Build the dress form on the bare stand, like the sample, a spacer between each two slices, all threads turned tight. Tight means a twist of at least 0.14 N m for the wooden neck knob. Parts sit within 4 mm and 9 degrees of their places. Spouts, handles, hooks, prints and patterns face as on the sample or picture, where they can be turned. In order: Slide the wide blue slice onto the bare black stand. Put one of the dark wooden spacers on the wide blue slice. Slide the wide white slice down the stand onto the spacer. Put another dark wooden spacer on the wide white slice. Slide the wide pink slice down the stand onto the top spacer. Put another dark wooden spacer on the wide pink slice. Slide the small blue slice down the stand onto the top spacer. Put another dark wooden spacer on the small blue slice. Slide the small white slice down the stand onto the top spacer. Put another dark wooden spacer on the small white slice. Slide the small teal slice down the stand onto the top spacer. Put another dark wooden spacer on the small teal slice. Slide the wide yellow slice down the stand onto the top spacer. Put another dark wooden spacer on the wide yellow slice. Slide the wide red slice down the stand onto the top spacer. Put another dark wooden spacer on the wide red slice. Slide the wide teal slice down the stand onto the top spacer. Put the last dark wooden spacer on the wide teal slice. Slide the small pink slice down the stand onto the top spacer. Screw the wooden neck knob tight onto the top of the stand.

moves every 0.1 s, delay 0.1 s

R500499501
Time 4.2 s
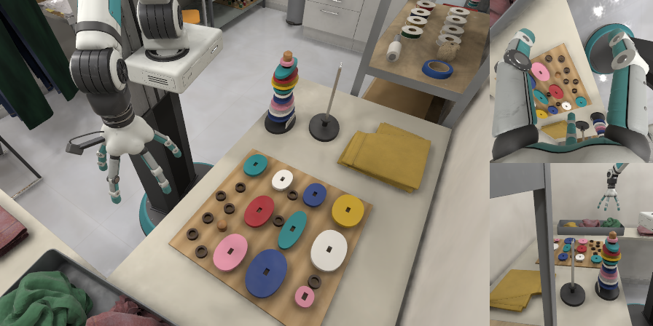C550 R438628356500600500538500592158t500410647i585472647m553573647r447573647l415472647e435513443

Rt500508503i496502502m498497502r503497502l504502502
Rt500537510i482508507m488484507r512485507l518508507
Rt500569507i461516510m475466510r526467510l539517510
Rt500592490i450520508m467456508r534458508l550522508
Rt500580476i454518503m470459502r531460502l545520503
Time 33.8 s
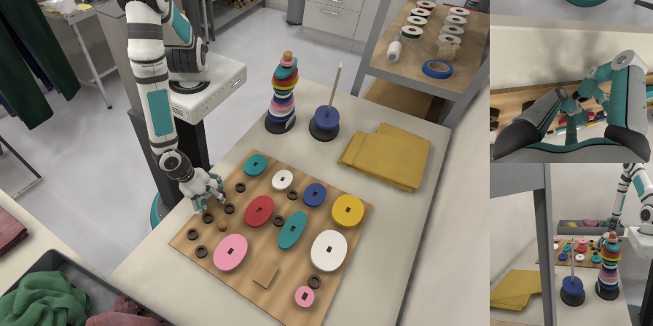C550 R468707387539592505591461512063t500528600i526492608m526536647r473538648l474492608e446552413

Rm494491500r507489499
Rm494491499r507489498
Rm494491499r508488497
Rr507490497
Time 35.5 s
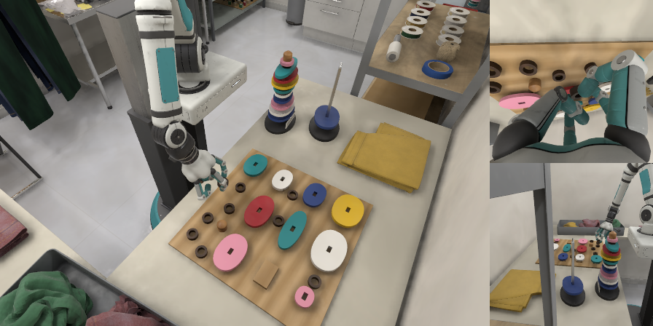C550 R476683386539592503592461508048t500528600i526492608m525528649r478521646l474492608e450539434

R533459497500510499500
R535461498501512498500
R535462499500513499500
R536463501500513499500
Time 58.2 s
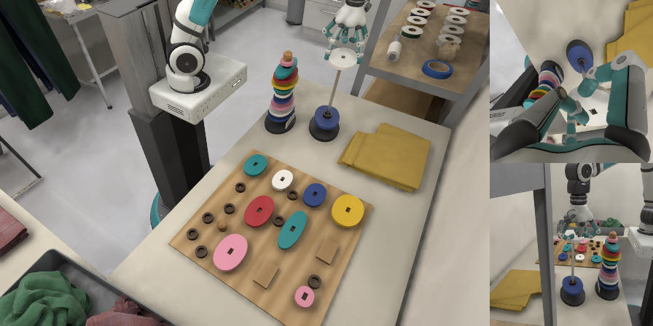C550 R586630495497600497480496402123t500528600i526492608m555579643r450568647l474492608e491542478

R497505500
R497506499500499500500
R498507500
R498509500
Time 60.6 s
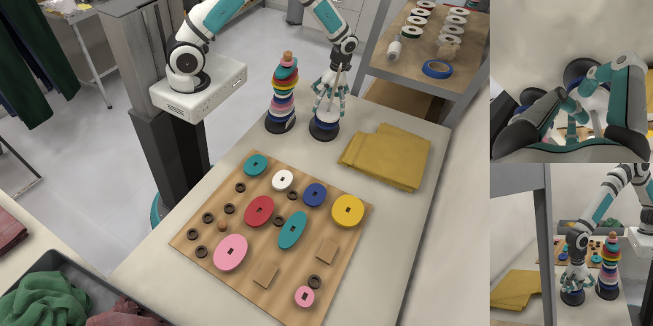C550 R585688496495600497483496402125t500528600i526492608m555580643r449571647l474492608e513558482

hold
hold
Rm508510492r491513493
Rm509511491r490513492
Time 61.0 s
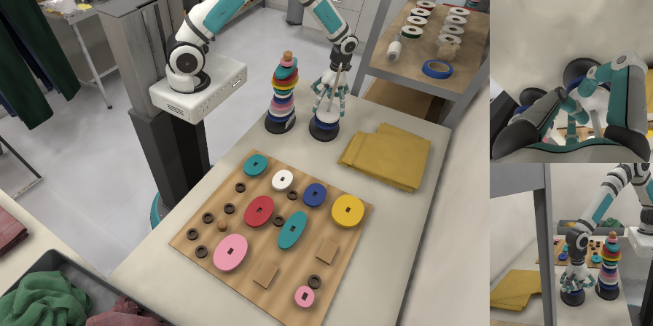C550 R585688495495600497483496402125t500528600i526492608m555580643r449571647l474492608e513558482

Rm509512490r490513492
R499499500501500500500m508509492r490512490
Rm504503497r493509492
Rm501499500r496505495
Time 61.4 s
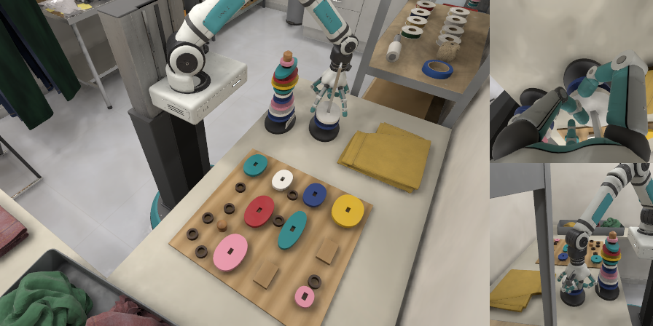C550 R586688496495600498483497402149t500528600i526492608m565593632r437587637l474492608e513558482

Rm500497502r499502499
hold
Rr500499501
Rm500499501
Rr500499500
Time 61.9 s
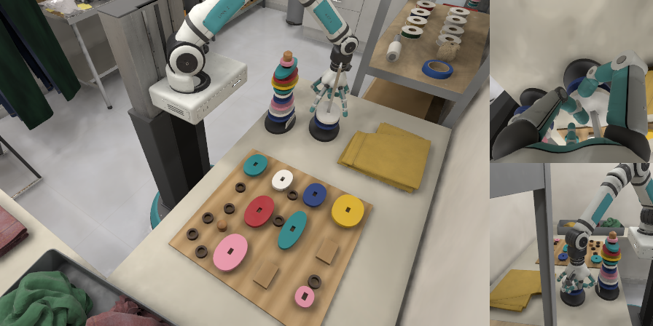C550 R586688496495600498483497402151t500528600i526492608m565590634r435590634l474492608e513559482

hold
R498498500
R499493501
R499487503
R500479505
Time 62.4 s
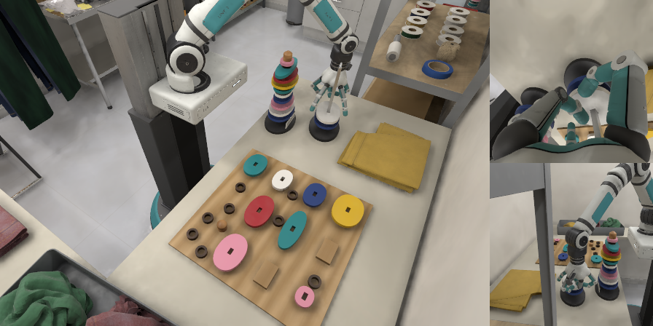C550 R586686496495600498483497402150t500528600i526492608m565590634r435589634l474492608e512558482

R500472507
R501462509
R502454509
R502448505499500500500
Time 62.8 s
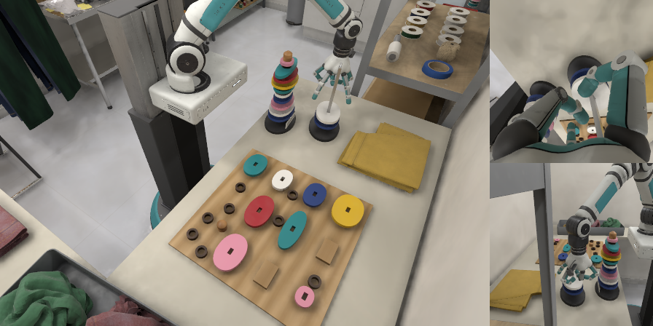C550 R586672500495600498483497402150t500528600i526492608m565590634r435589634l474492608e508554482

R502447499
R501448491498501500500
R500450483
R498455474498502501500
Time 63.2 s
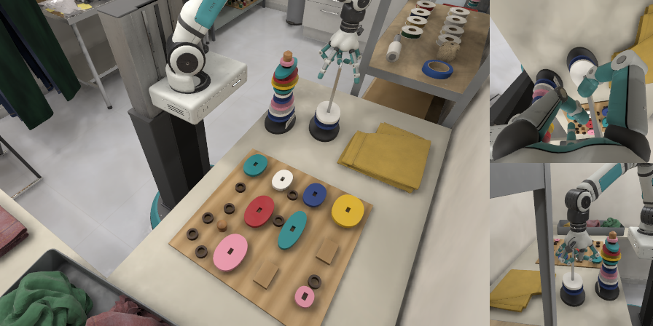C550 R588650498495600495482495402150t500528600i526492608m565590634r435589634l474492608e500547481

R496461465497502501500
R494471457496502501500
R493478452497501500500
R492485450497501500500
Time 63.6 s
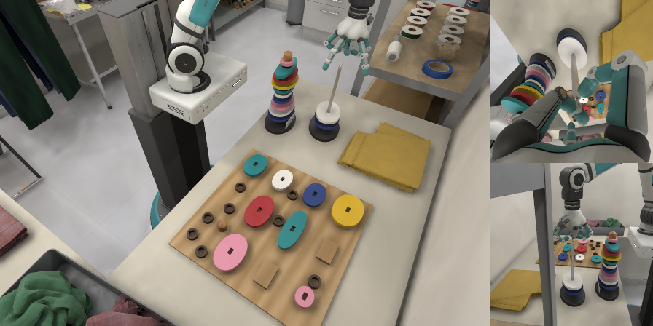C550 R586635481494599492479491403150t500528600i526492608m565590634r435589634l474492608e493543475

R491491449496502501500
R490495448496502501500
R490498448497502500500
R489501448497502500500
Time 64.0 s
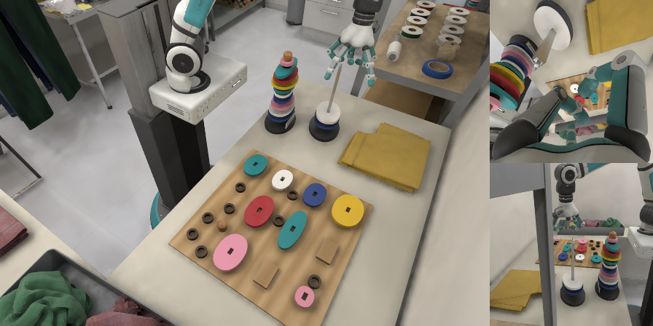C550 R582631458493599487477486404150t500528600i526492608m565590634r435589634l474492608e489540469

R489503448496501500500
R489506448496501500500
R488507449497502501500
R488508449497502501500
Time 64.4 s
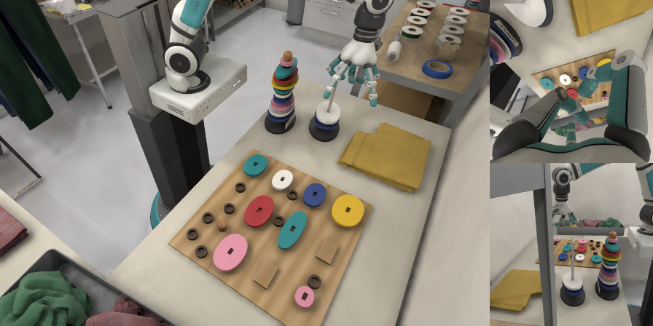C550 R578633435493598483475482405150t500528600i526492608m565590634r435589634l474492608e487539463

R488510449496502500500
R488511450496502500500
R488512451497501500500
R487514451497501500500
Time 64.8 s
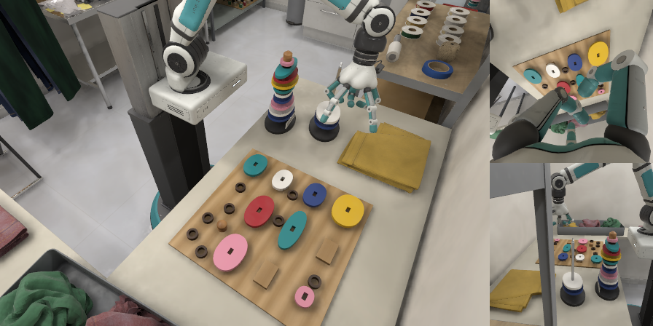C550 R573638412491597479472477407150t500528600i526492608m565590634r435589634l474492608e488541457

R486515451496502500500
R487515451496502501500
R487517452497502501500
R487518452497501500500
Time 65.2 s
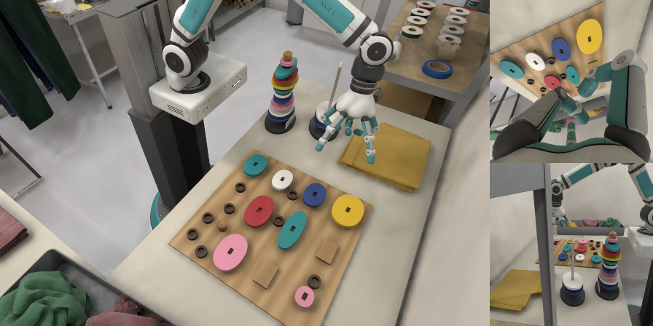C550 R568645390489596475470473409150t500528600i526492608m565590634r435589634l474492608e490543450

R486518452496501500500
R486519453496502500500
R486521454496502500500
R486523454496501501500
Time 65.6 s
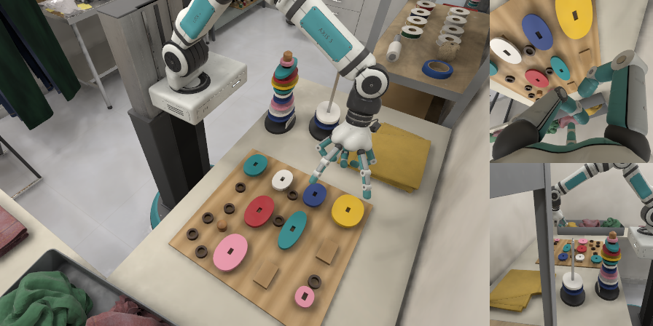C550 R562654369488595471468469411150t500528600i526492608m565590634r435589634l474492608e494548440

R486523455497501501500
R487525456497502500500
R487526457496502500500
R487528458
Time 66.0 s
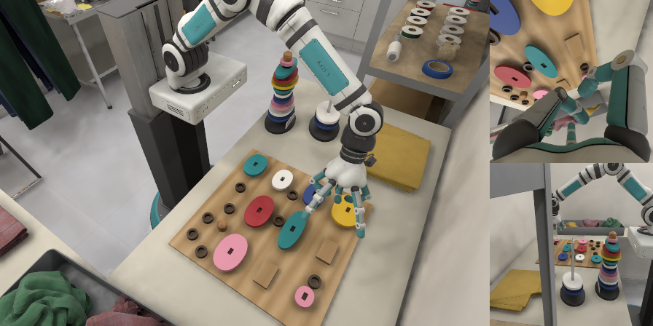C550 R556666349486593467466464413150t500528600i526492608m565590634r435589634l474492608e497556429

R487530459497501500500
R487533462
R489535467498501500500
R491534474
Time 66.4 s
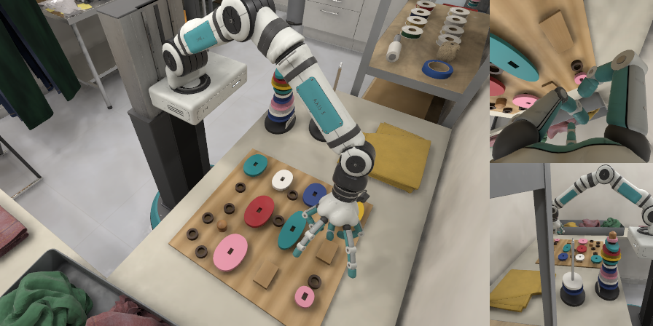C550 R551680331485592465465462415150t500528600i526492608m565590634r435589634l474492608e500568418

R494531483
R496523491
R498515497
R499507500
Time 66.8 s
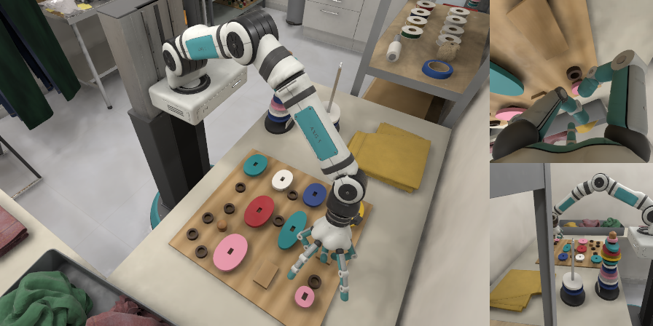C550 R548693324485592464464461415150t500528600i526492608m565590634r435589634l474492608e502578411

hold
hold
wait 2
R500499501
hold
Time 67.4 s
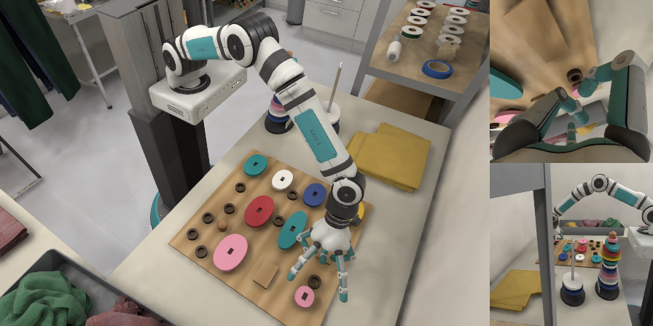C550 R548694324485592464464461415150t500528600i526492608m565590634r435589634l474492608e502579410

R500499501
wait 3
Rm492490508r506491507
Rm490487509r510487509
Rm490487509r510487509
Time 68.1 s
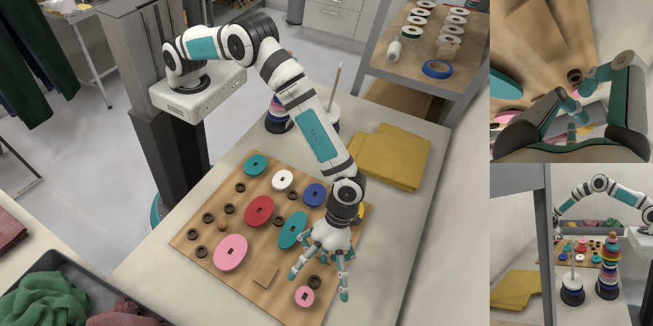C550 R549694324485592464464461415148t500528600i526492608m564589635r436588635l474492608e502579410

Rm490486508r510487508
Rm490486506r510486506
Rm490486506r510486506
Rm490486505r510486505
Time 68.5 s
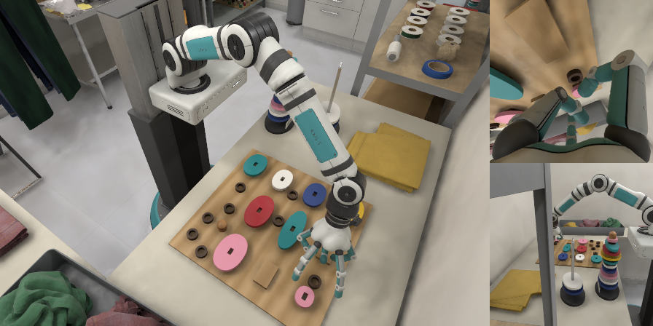C550 R549694324485592464464461415121t500528600i526492608m552572646r448572646l474492608e502579410

Rm491487503r510486503
Rr508489502
Rm495493500r506492501
Rm496494500r505493500
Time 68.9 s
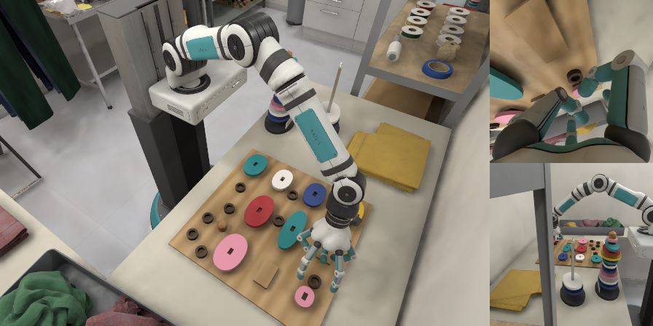C550 R549694324485592464464461415095t500528600i526492608m541556651r460556650l474492608e502579410

Rm496495499r504495499
R499500501m496495499r503496499
R499504501m497496499r503496499
R500510501m497495499r503496498
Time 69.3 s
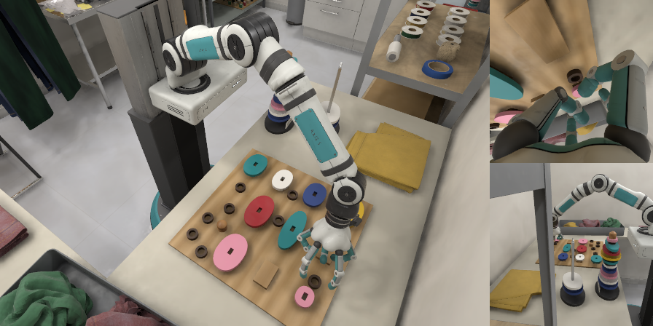C550 R549694324485592464464461415084t500528600i526492608m536550650r465549650l474492608e502579410

R500517500m497495498r503496498
R499520500m497496498r503496498
R498517501m497496498r503496498
R499513501
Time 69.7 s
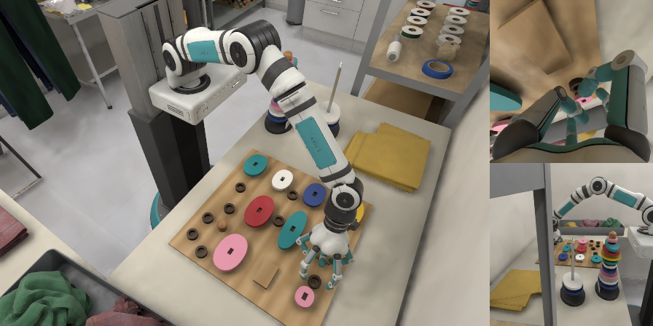C550 R549701324485592464464461415075t500528600i526492608m532544648r468544648l474492608e504584409

R499510500m498498499r501498499
R499507500
R499503500
hold
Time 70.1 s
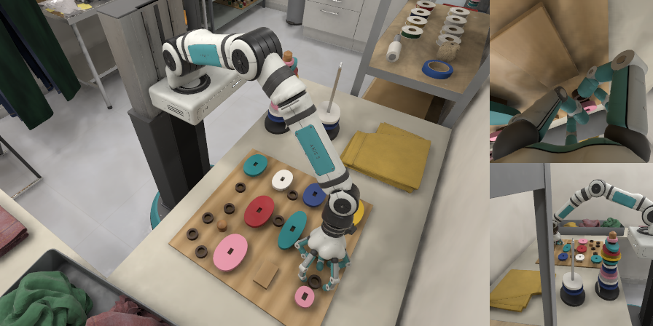C550 R549706324485592464465461415071t500528600i526492608m530542647r470541646l474492608e504587408

hold
hold
Rm494492501r505493501
hold
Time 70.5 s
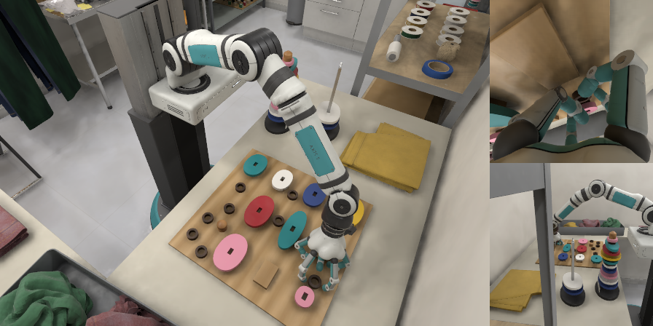C550 R549707324485592464464461415070t500528600i526492608m530542647r470541646l474492608e504587408

Rm494492501r506492501
Rm494491500r506492500
Rm494490499r506491500
Rm494490499r507491499
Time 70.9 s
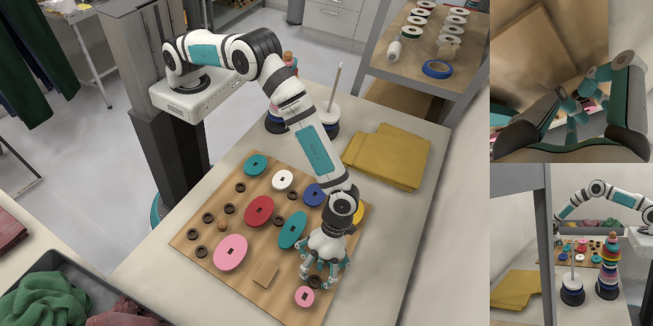C550 R549706324485592464464461415059t500528600i526492608m525535648r475534648l474492608e504587408

Rm493489498r507491499
Rm491489497r507491498
Rr507493498
Rm492493497
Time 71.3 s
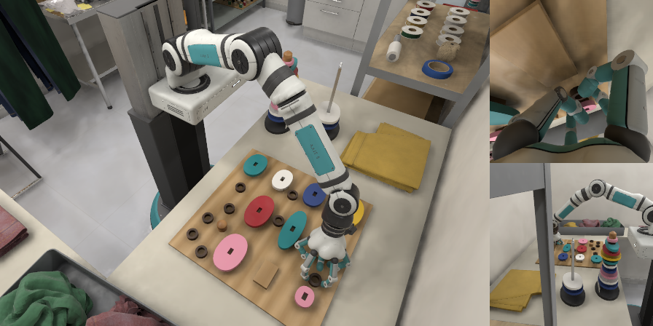C550 R549706324485592463464460415052t500528600i526492608m523529648r476530649l474492608e504587408

Rr508496498
hold
Rm493495498r508495498
hold
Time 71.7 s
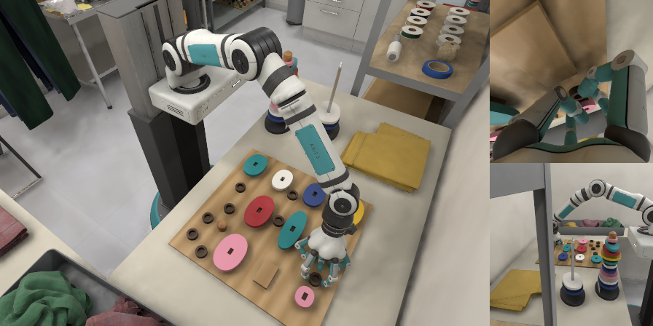C550 R549706324485592463464460416051t500528600i526492608m523527648r476529648l474492608e504587408

hold
R499497502m493496498
R499490502
R500481501m492498498r507497499
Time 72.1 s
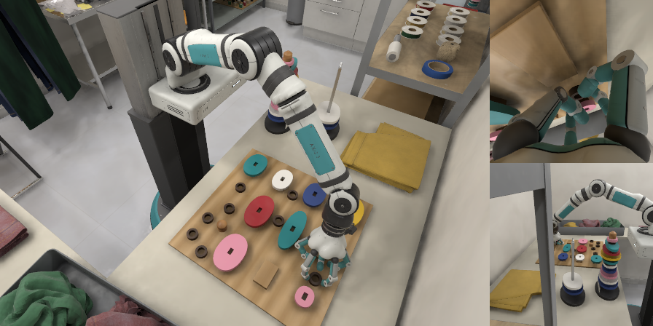C550 R549705324485592463465460415050t500528600i526492608m523526648r476527648l474492608e504586408

R500473503r507499499
R501466512
R503460522500499500500
R505459531500498500500m492499499
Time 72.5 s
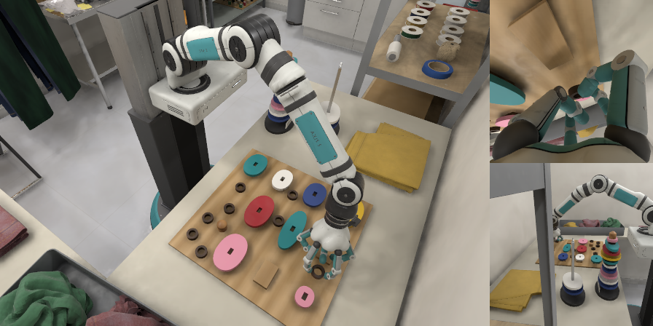C550 R549695326485592464465461415049t500528600i526492608m523526648r476526648l474492608e503578411

R507462537500497501500
R507466541500496501500
R507468543500495500500
R508470544500494500500
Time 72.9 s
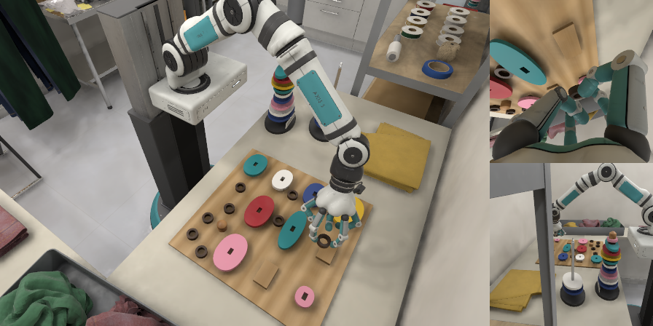C550 R553678342486592462469460414049t500528600i526492608m523526648r476526648l474492608e499563423

R508472545500494501500
R508473546500495501500
R508474547500495500500
R508475547500495500500
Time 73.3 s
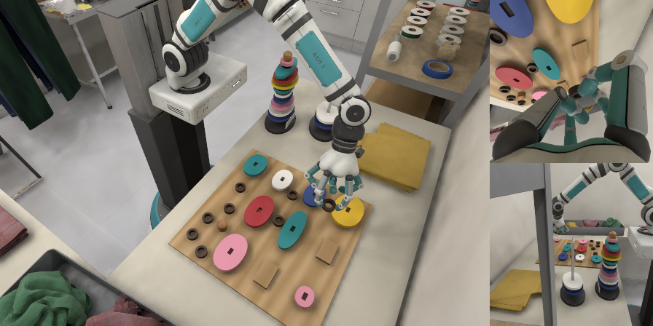C550 R557665362489591460477459412049t500528600i526492608m523526648r476526648l474492608e495551437

R508475547500495500500
R508476547500494500500
R508476546500494500500
R508476546500495500500
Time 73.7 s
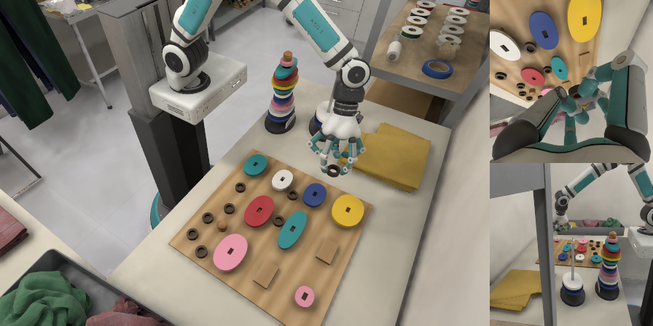C550 R561655383493591459485458411049t500528600i526492608m523526648r476526648l474492608e489543449

R508476547500495500500
R508477547500495501500
R508477547500495501500
R508477547500494500500
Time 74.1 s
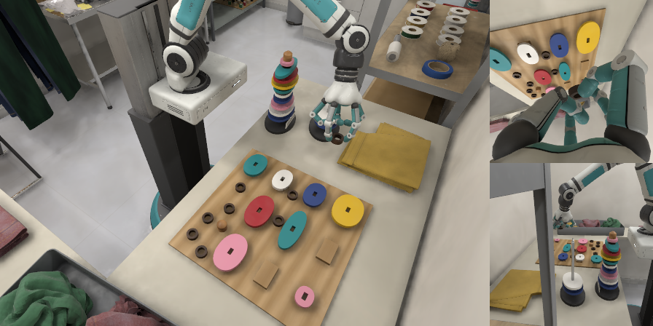C550 R565644404496590457492457410049t500528600i526492608m523526648r476526648l474492608e483538459

R508476547500494500500
R507477547500495500500
R508478547500495500500
R508478547500495500500
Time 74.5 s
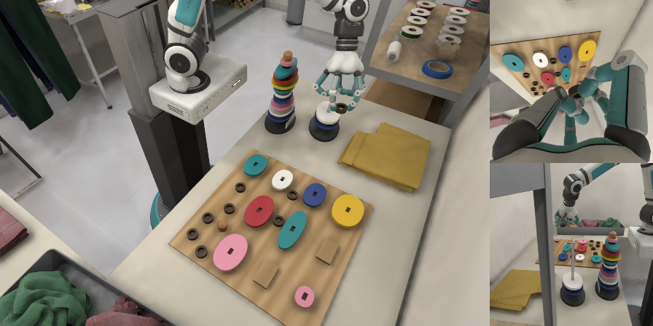C550 R570634426500590456500456410049t500528600i526492608m523526648r476526648l474492608e478536466

R508478548500495500500
R508479548500495500500
R509481549500495500500
R509485549500496500500
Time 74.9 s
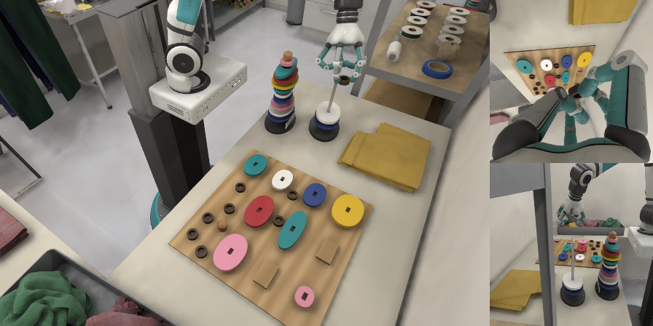C550 R574625447503590456507455411049t500528600i526492608m523526648r476526648l474492608e476535471

R509488550501497500500
R509495550
R509503548
R507513539500500500500
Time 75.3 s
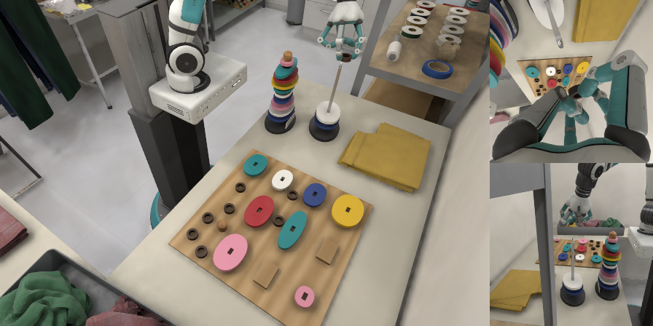C550 R579620470505590456512456411049t500528600i526492608m523526648r476526648l474492608e479536476

R505520528
R502519514
R500515504
R498508500
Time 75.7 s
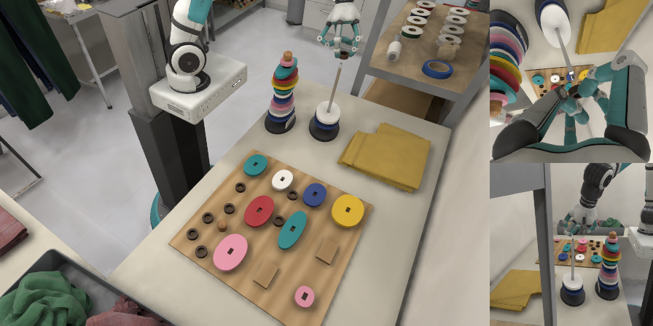C550 R582627483505589456512455411049t500528600i526492608m523526648r476526648l474492608e486540481

hold
hold
hold
R499499499
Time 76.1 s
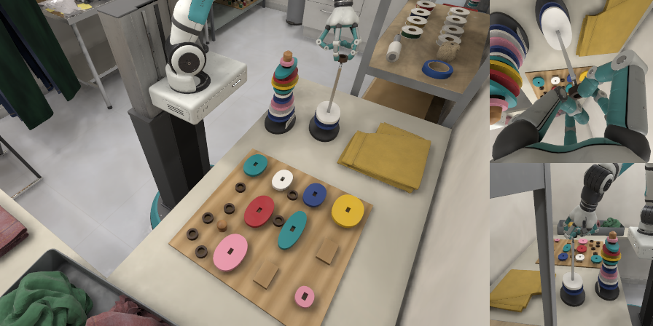C550 R582630483505590456512456411049t500528600i526492608m523526648r476526648l474492608e487540481

hold
hold
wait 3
R498499499
hold
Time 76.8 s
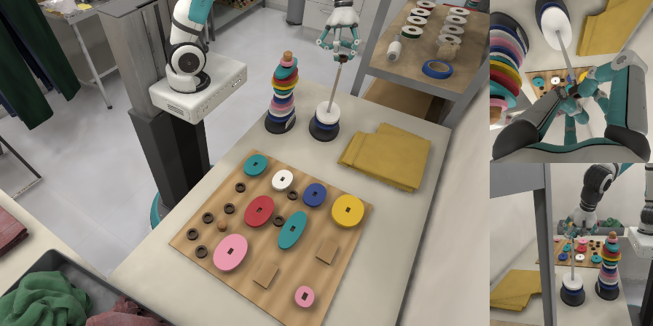C550 R582630483505590456512456411049t500528600i526492608m523526648r476526648l474492608e487540481

R498499499
hold
hold
R499502499501500500500
R499506499
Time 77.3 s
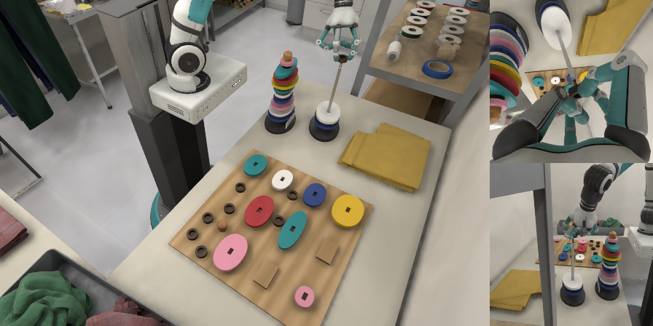C550 R582630483505590456512456411049t500528600i526492608m523526648r476526648l474492608e486540481

R498508499501500500500
R498508499
R499508499
R499509500
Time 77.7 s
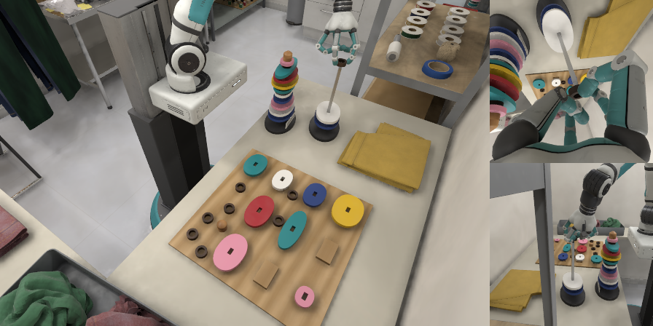C550 R582634482505590457512457410049t500528600i526492608m523526648r476526648l474492608e487540481

R498509500
R498509500
R499514500
R499520499
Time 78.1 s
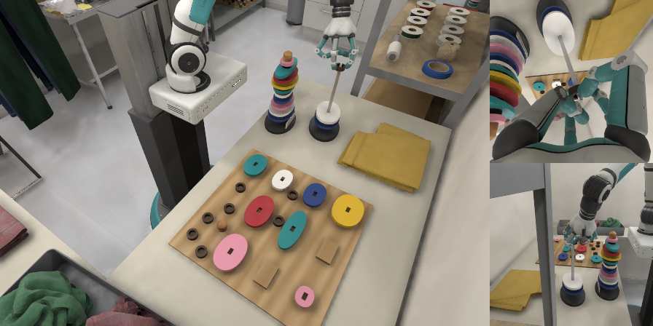C550 R582639483505590457512457410049t500528600i526492608m523526648r476526648l474492608e489541481

R499528499
R499535500
R498539500
R498540499t500499505
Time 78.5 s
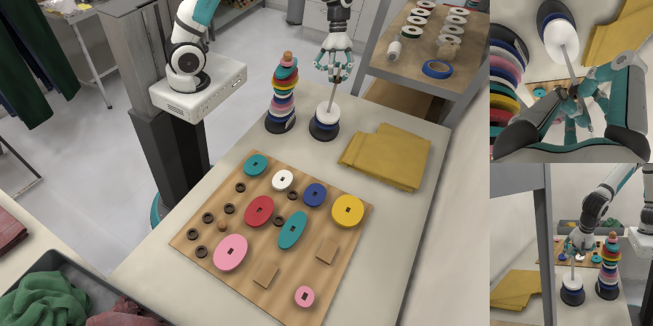C550 R582652483505590457512457411050t500529596i526492608m523526648r476526648l474492608e493544483

R499541498t500499508
R499540498t500498509
R499540498t500498512
R498538498t500498511
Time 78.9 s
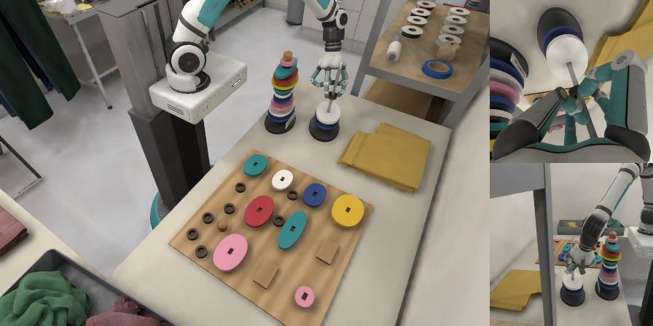C550 R582670483505590456512456411049t500528600i526492608m523527648r476527649l474492608e501549486

R498532497
R499525497
R499517496
R499511496
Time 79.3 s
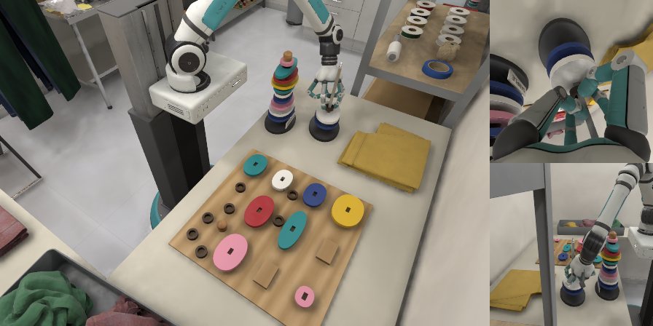C550 R582683483505590456512456411049t500527606i526492608m522526648r477527649l474492608e508555488

hold
hold
hold
Rt500502490m508511501r492511501
Rt500502485m510514503r490514502
